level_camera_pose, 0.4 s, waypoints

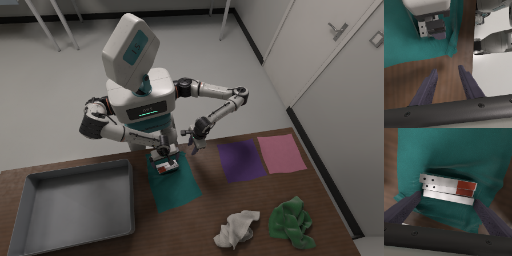R -87 1065 394, 0 100 0, -92 0 -38, 128. L 63 1001 458, -14 99 -2, -35 -3 94, 51. Base. Camera 1888, 5 86 51, 100 -6 0
R478766349500600500408500462128 L516750364486599498465497594051 B500500500

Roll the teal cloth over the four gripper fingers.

R478768348500600500407500463128
